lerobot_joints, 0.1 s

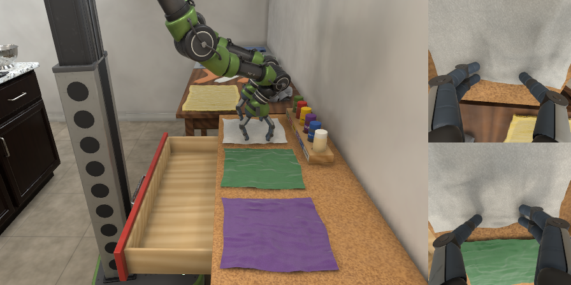R joints -20 22 48 18 -103 29, 477 -44 844, 4 -1 -100, 98 -17 4, 63, tips 0 -39 145, 12 41 147, -12 40 147. L joints -9 24 45 0 -107 0, 502 152 843, 2 0 -100, -99 17 -2, 67, tips 0 43 145, 12 -41 147, -12 -42 146. Torso joints 815. Base. Camera 181 -1101 1369, 11 89 -45, 99 -13 -2
{"right_j1.pos": -20.2, "right_j2.pos": 22.0, "right_j3.pos": 48.1, "right_j4.pos": 18.1, "right_j5.pos": -103.0, "right_j6.pos": 28.9, "right_grip.pos": 50, "right_thumb_x.pos": 0.0, "right_thumb_y.pos": -39.5, "right_thumb_z.pos": 145.2, "right_index_x.pos": 11.5, "right_index_y.pos": 40.7, "right_index_z.pos": 146.9, "right_middle_x.pos": -11.5, "right_middle_y.pos": 40.1, "right_middle_z.pos": 146.7, "left_j1.pos": -9.4, "left_j2.pos": 23.7, "left_j3.pos": 45.0, "left_j4.pos": -0.2, "left_j5.pos": -107.4, "left_j6.pos": -0.4, "left_grip.pos": 53, "left_thumb_x.pos": 0.0, "left_thumb_y.pos": 42.9, "left_thumb_z.pos": 145.1, "left_index_x.pos": 11.5, "left_index_y.pos": -41.4, "left_index_z.pos": 146.5, "left_middle_x.pos": -11.5, "left_middle_y.pos": -41.7, "left_middle_z.pos": 146.5, "t1.pos": 814.7, "forward.pos": 0.0, "left.pos": 0.0, "turn_left.pos": 0.0}

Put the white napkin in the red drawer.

{"right_j1.pos": -19.5, "right_j2.pos": 24.8, "right_j3.pos": 42.1, "right_j4.pos": 18.4, "right_j5.pos": -101.4, "right_j6.pos": 27.3, "right_grip.pos": 54, "right_thumb_x.pos": 0.0, "right_thumb_y.pos": -43.8, "right_thumb_z.pos": 145.2, "right_index_x.pos": 11.5, "right_index_y.pos": 41.7, "right_index_z.pos": 146.9, "right_middle_x.pos": -11.5, "right_middle_y.pos": 41.2, "right_middle_z.pos": 146.7, "left_j1.pos": -9.4, "left_j2.pos": 25.6, "left_j3.pos": 40.7, "left_j4.pos": -0.3, "left_j5.pos": -105.6, "left_j6.pos": -0.3, "left_grip.pos": 54, "left_thumb_x.pos": 0.0, "left_thumb_y.pos": 43.2, "left_thumb_z.pos": 145.1, "left_index_x.pos": 11.5, "left_index_y.pos": -41.8, "left_index_z.pos": 146.5, "left_middle_x.pos": -11.5, "left_middle_y.pos": -41.6, "left_middle_z.pos": 146.5, "t1.pos": 814.7, "forward.pos": 0.0, "left.pos": 0.0, "turn_left.pos": 0.0}
